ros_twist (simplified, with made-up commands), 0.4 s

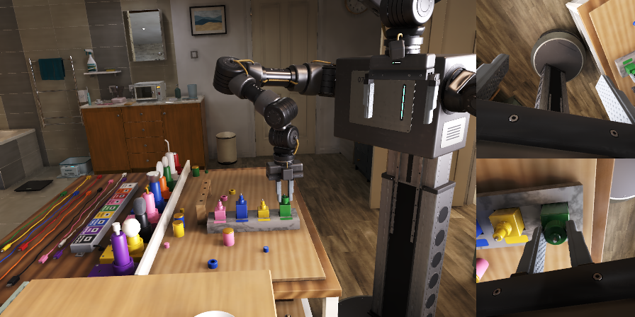R 366 -163 106, 0 0 -100, -90 43 0, 26. L 380 220 433, 0 0 -100, 23 -97 0, 110. Base. Camera 1038 647 580, -50 -81 -30, -84 54 -5

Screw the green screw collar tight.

right_twist: {linear: {x: 0.000, y: 0.000, z: -0.001}, angular: {x: 0.00, y: 0.02, z: -2.07}}
right_gripper: {position: 0.016}
left_twist: {linear: {x: 0.000, y: 0.000, z: 0.000}, angular: {x: 0.00, y: 0.00, z: 0.00}}
left_gripper: {position: 0.110}
cmd_vel: {linear: {x: 0.000, y: 0.000}, angular: {z: 0.000}}
